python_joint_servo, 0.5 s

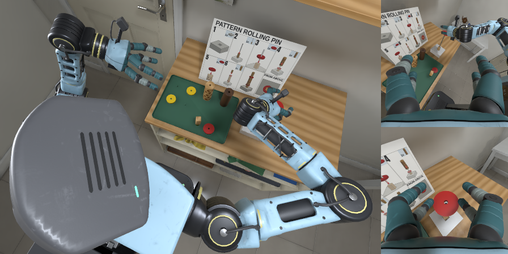R joints 102 62 -112 126 30 -94 -163, 532 -331 268, 68 -54 -50, -63 -78 -1, 65, tips 19 -41 131, 19 41 131, -19 36 132, -19 -30 132. L joints 36 32 1 139 -89 91 -68, 373 85 429, 30 -84 -44, -80 -47 36, 112, tips 19 66 131, 19 -66 131, -19 -66 131, -19 66 131. Torso joints 816. Base. Camera 98 -128 894, 31 9 -95, 41 -91 4
right.servo_j([1.779, 1.076, -1.952, 2.197, 0.521, -1.639, -2.841])
right.gripper.move(0.065)
right.move_thumb(0.019, -0.041, 0.131)
right.move_index(0.019, 0.041, 0.131)
right.move_middle(-0.019, 0.036, 0.132)
right.move_ring(-0.019, -0.030, 0.132)
left.servo_j([0.624, 0.553, 0.010, 2.424, -1.561, 1.596, -1.178])
left.gripper.move(0.112)
left.move_thumb(0.019, 0.066, 0.131)
left.move_index(0.019, -0.066, 0.131)
left.move_middle(-0.019, -0.066, 0.131)
left.move_ring(-0.019, 0.066, 0.131)
torso.move(0.816)
base.move(0.000, 0.000, 0.000)

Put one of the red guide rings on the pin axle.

right.servo_j([1.763, 1.068, -1.963, 2.192, 0.504, -1.639, -2.831])
right.gripper.move(0.066)
right.move_index(0.019, 0.040, 0.131)
right.move_middle(-0.019, 0.025, 0.131)
right.move_ring(-0.019, -0.019, 0.130)
